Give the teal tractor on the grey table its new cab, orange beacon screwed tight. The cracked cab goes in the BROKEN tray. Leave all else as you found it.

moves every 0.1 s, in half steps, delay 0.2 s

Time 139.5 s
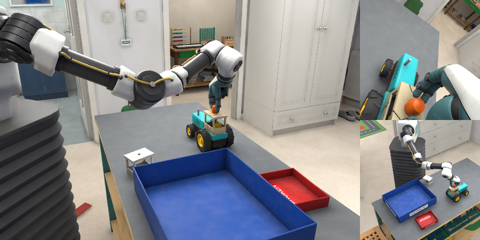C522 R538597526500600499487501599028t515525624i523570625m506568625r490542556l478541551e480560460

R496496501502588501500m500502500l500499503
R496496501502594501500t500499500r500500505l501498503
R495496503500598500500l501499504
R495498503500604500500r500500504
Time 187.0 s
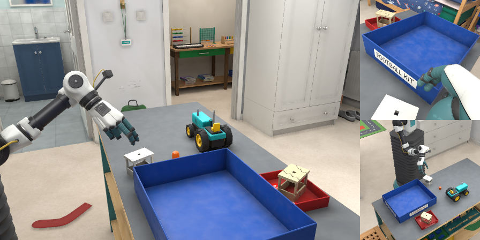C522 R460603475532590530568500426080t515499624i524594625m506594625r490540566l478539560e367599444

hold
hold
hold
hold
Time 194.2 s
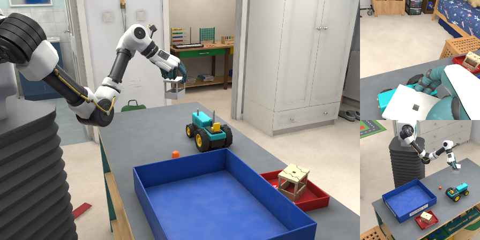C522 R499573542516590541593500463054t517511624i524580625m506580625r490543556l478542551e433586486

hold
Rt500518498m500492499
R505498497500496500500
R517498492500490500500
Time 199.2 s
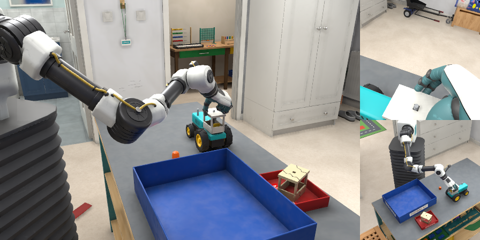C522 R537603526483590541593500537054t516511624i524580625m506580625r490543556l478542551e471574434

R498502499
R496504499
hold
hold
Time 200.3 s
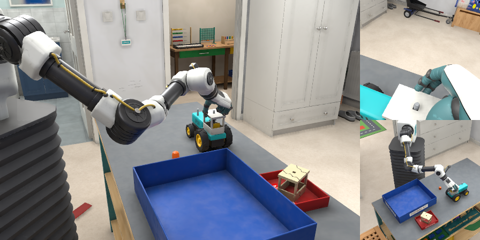C522 R537603526484590541593500537055t516511625i524581625m507581626r490543556l478542551e471574435

R498482493t500492500i500511500m500511500r500499502l500499501
R499468487r500497503l501498505
R497456480494496498500t499496500i500506500m500506500r500499505l500498504
R490450476489492495500r500499504l501498506
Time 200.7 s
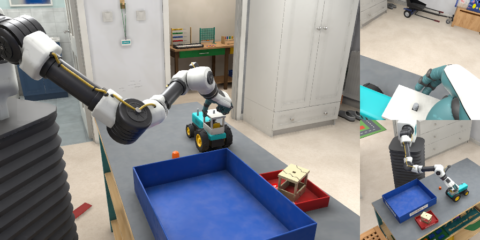C522 R537602526484590542593500537068t516505625i524588626m507588626r490542557l478542551e472572432

R464458479479482486500r500501505
R438474482468470481500r500499505l501499504
R414484480466464480500r500499504
R403490474472464482500i499500500
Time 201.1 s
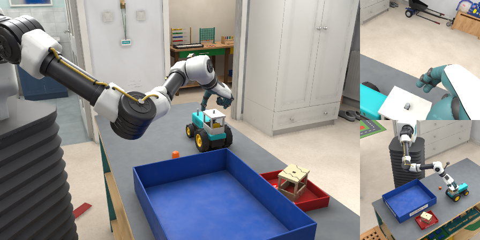C522 R535594521486593533591499542074t515502625i524591625m507591626r490541562l479539557e475567428

R402510470481464486500r500500501
R415532470488466490500
R433562473491470495500
R448584477493472496500
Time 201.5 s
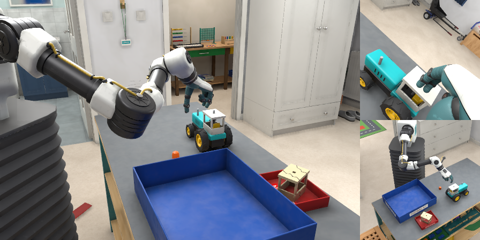C522 R517594515494599511577497564074t515502625i524591625m507591626r490540565l479539559e477561417

R455596481493474496500
R460594480493474494500
R464582481493478496500
R470570483495482496500
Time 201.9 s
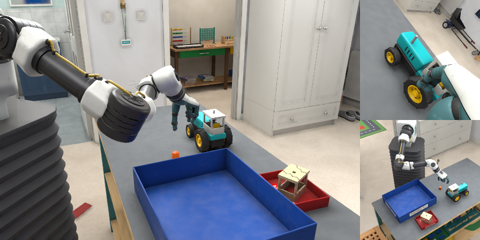C522 R506610510497600505562498579074t515502625i523591625m507591626r490540566l479539559e472563409

R478550490497486497500
R485532494499490498500
R492512498
hold
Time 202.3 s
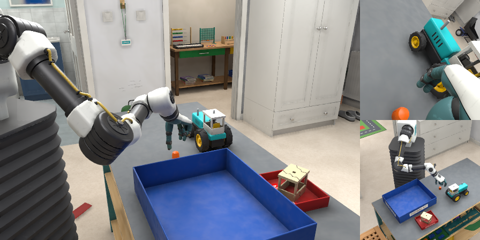C522 R499625506499600500550500587074t515502625i523591625m507591626r490540566l479539559e462575408

hold
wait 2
R498498501
R499498504
hold
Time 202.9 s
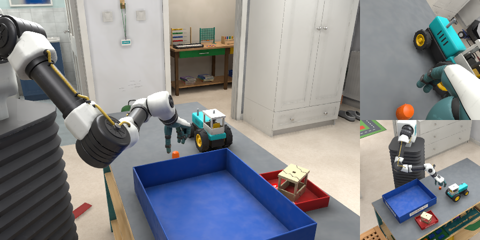C522 R499627506500600501549500587074t515502625i523591625m507591626r490540566l479539559e461576408

R499498502
hold
hold
R496508499498500499500t500505500i500494500m500494500
R497518497t500511500i500488500m500488500
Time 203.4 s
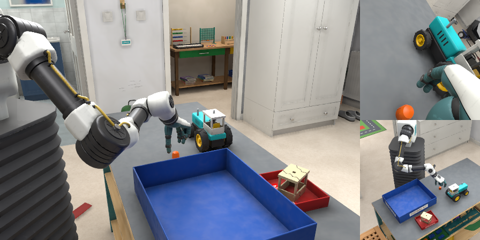C522 R499627506500600501549500587074t515502625i523591625m507591626r490540566l479539559e461576408

R497522497t500511500m500488500
R498520499t500510500i500489500m500488500
R498520499t500510500i500495500m500494500
R500520500t500508500i500495500m500494500
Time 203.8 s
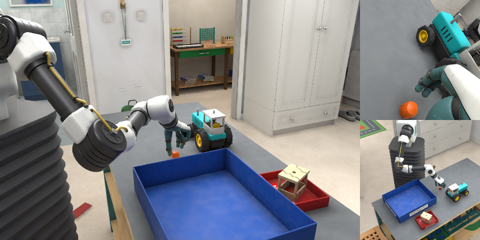C522 R499631505500600500549500587050t515513625i523579626m507578626r490540566l479539559e458580409

R498518501t500503500i500496500
R498516501t500499500i500499500
Rt500504499i500496500m500496499
Rt500501500i500499500m500500499
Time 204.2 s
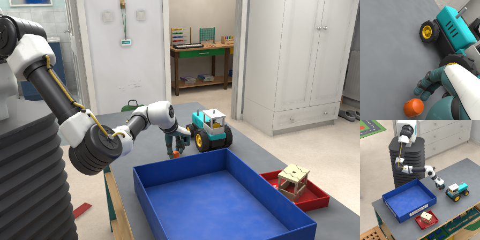C522 R499636505500600500549500587038t515519625i523574626m507573626r490540566l479539559e455583410

Rt500506499i500497499m500498499
Rt500499500i501500500m500502500
Rt500505500i500494500m500495500
R499498502t500501500i500500501m500500501
R499496502t501508499i499497499m500497499r500500499l500500499
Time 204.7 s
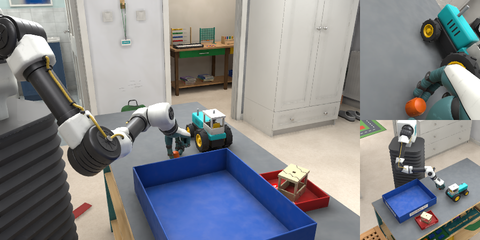C522 R499636505500600500549500587033t515523624i524572625m507571625r490540566l479539559e454583411

Rt500504500i500494500m500495500r500500501l500500501
R500496500i500494500m500495500l500500501
Rt499502501r500500501l500500501
R498496499t500499500i500499500m500498500
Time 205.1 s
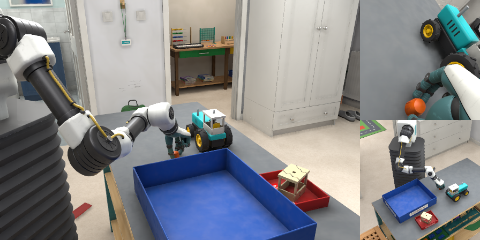C522 R499636505500600500549500587023t515528624i524565626m507566625r490540566l479539560e455583411

R499484502t501508498i500496499m500497499r500500499l500500498
R501466502500496500500t502515495i499492497m499494497r500500497l501500497
R510440507500484500500t502520494i499490497m499492497
R518422511500472500500r500500497l501501497
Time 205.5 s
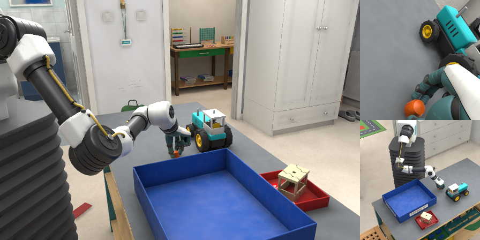C522 R499634505500600500548500588021t515528624i524564626m507565625r490540566l478539559e455582410

R524404517500462500500t502519494i498490497m500492497r500500497
R526396518500458500500l501500497
R529388521500456500500m500491497r500500497l500500498
R534396520500458500500r500500497l500500498
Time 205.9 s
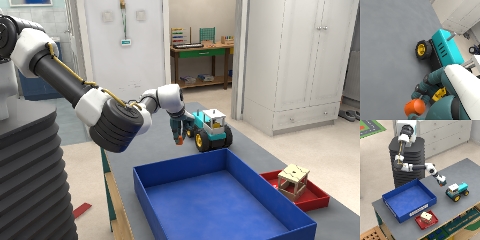C522 R503618508500600500529500596019t516530624i524564625m506564625r490540562l479540556e470566408

R540416522500462500500
R541440524500466500500i499489497r500501497l500501498
R538454526499468502500
R546464528500468500500
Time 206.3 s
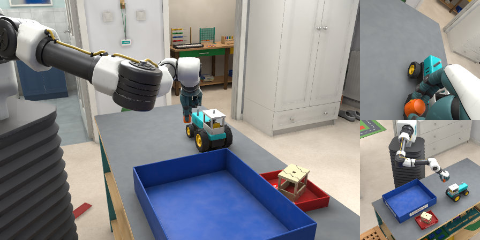C522 R511599512501600500501500600019t516530624i523564625m506564625r491540559l479540553e482544412

R555476532500470500500r499501499l500501499
R558484537500470500500
R555488534498472499500
R548490528499476498500t501518494r500501499l500501499
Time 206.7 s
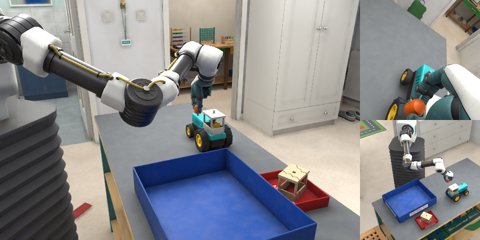C522 R522593518500600500479500598019t516530624i524564625m506564625r490541557l479541552e480560432

R545492525501478498500
R540492522501480498500
R532494518499484498500
R520494512499490498500
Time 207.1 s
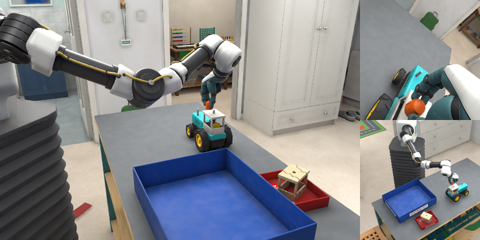C522 R534592525499600500460499592019t515530624i524564625m506564625r490542556l478542551e479555463

R507494504
hold
hold
hold
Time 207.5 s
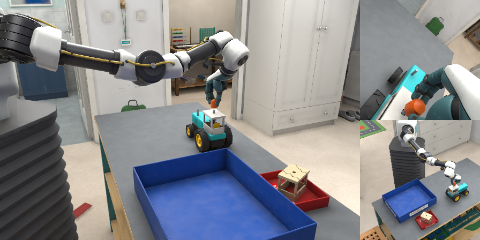C522 R537592527500600500456500590019t515530624i524564625m506564625r490542556l478542551e479547472

hold
hold
R491496495
R490496493500498500500
hold
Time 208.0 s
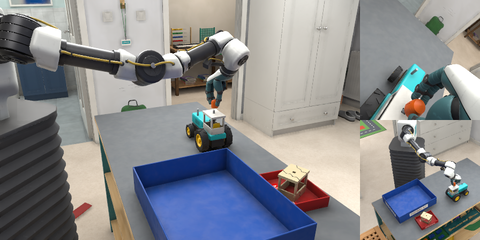C522 R537592527500600500456500590019t515530624i524564625m506564625r490542556l478542551e479547472

hold
hold
R494496500
R495498503
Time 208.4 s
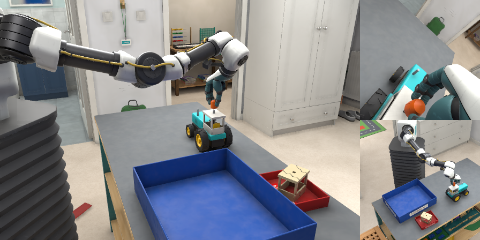C522 R536592526500600500455500589019t515530624i524564625m506564625r490542556l478542551e479548471

R495502503
R496504501
R495506496
R495504496
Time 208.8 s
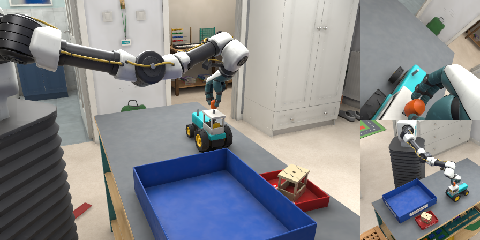C522 R536593527500600500455500589019t515530624i524564625m506564625r490542556l478542551e479548472

R495504496
R495502496
R494502498
R494500498
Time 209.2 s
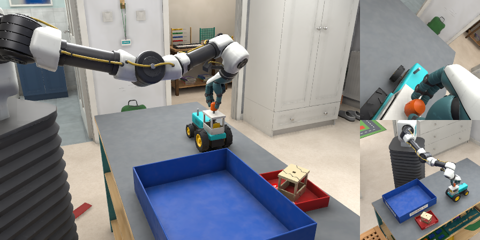C522 R536595527500600500455500589019t515530624i524564625m506564625r490542556l478542551e479548472

R494500498
hold
R495500496
R494498498t503518494i497489496m500492496r500501500
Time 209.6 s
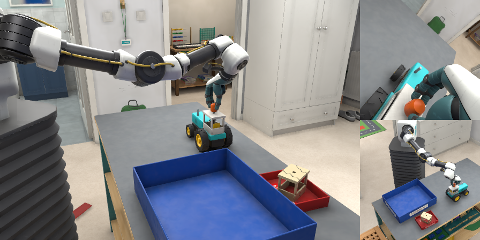C522 R537596527500600500455500589019t515530624i524564626m506564625r490542556l478542551e479548473

R495498496
hold
hold
R494498498
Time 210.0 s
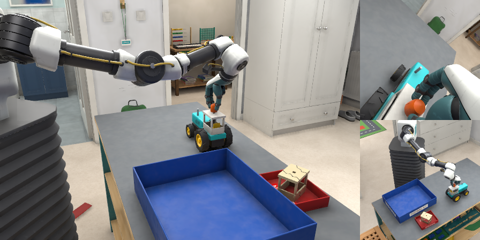C522 R536596527500600500455500589019t516529624i523563625m506563624r490543556l478542551e479547473

hold
hold
R494500498
R494500498500506500500
R495500496500512500500
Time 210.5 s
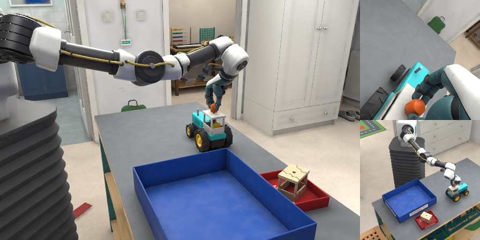C522 R536596527500600500455500589019t516529624i523563625m506563624r490543556l478542551e479547473

R497500495500532500500
R497500497501558498500
R495500496501576498500
R494500498500582500500t501519494m500493498
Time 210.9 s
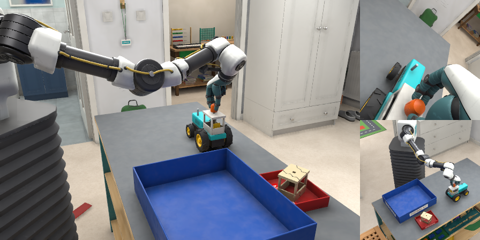C522 R537596527500600499470501595019t516529624i523564625m506563624r490543556l478542551e479553468

R494500500502584501500
R493500502502584501500
R494500500500584500500
R496500501500584500500
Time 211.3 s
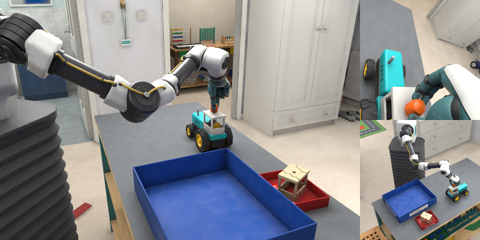C522 R536596527500600500533500594019t515530624i523563625m506564625r490543556l478542551e475568449

R496500501500584500500
R496502501500584500500
R496502501500584500500
R496500499500584500500
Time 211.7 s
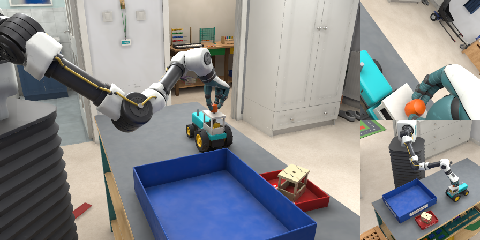C522 R536596527500600500580500559019t515530624i523563625m506564625r490543556l478542551e468576455

R496500499498584499500
R496502499498584499500
R496502501500584500500
R496500501500586500500
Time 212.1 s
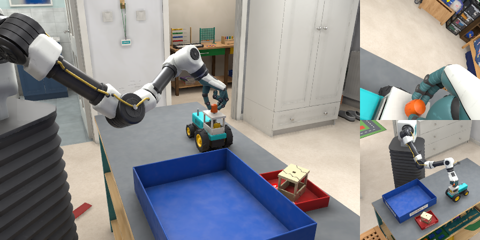C522 R536597527500600500600500505019t515530624i523563625m506564625r490543556l478542551e461577470

R496500499498586499500
R496500499498584499500
R496500499498584499500
R498500499500580500500
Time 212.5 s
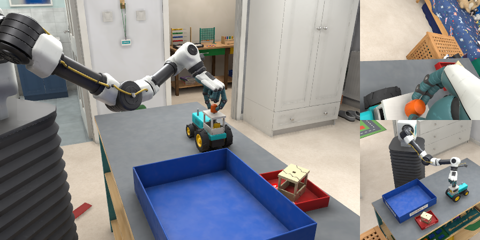C522 R536597527500600500589500454019t515529624i523563625m506564625r490543556l478542551e458572482

R496500499500554500500
R496500499500524500500
hold
hold
